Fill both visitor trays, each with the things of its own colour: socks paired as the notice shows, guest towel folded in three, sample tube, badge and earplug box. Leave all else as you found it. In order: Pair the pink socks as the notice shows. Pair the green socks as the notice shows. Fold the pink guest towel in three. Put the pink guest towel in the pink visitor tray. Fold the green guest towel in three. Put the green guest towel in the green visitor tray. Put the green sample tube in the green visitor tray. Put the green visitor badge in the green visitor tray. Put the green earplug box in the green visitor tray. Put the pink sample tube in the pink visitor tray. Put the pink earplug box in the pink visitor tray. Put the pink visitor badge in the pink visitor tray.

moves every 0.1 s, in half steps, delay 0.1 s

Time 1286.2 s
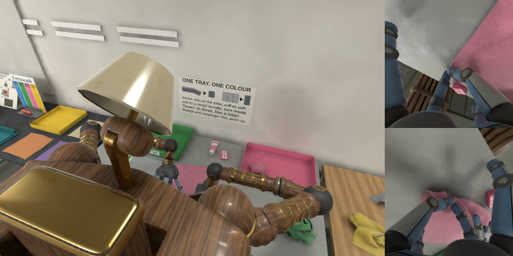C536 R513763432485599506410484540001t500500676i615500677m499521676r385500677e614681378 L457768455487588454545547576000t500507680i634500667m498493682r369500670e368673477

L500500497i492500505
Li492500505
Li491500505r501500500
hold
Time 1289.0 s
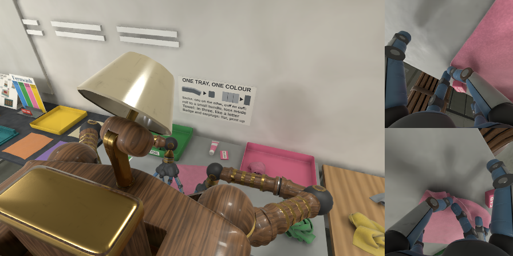C536 R513763432485599506410484540001t500500676i615500677m499521676r385500677e614681378 L458765456487588454545547576000t500507680i616500677m498493682r385500677e368672477

L501476508
L501476508e506484505
L501478508
L501478508
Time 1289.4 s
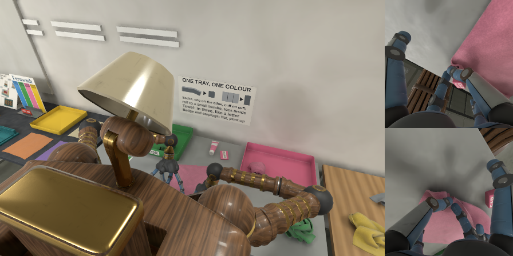C536 R513763432485599506410484540001t500500676i615500677m499521676r385500677e614681378 L458760459487588454545547576000t500507680i616500677m498493682r385500677e368668478

L500482507
L499490504
L500496500
hold
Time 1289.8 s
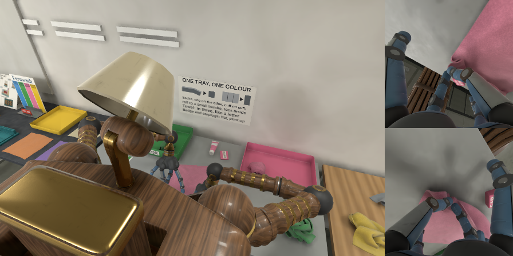C536 R513763432485599506410484540002t500500676i615500677m499521676r385500677e614681378 L458757460487588454545547576000t500507680i616500677m498493682r385500677e368666478

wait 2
R501498496t500507495i503500499m501487493r497500499 L499496502t500486490i503500499m502526485r497500499
R500496493t500491500i514500493m501497498r487500494 L498492506t500502497i514500493m502506494r486500493
R503492490t500473504i520500489m501508502r478500488 L499490509t500519499i521500487m502482497r481500489
R504488491t500471504i522500487m501513504r478500487 L497488510t500524500i524500484m502473499r478500487
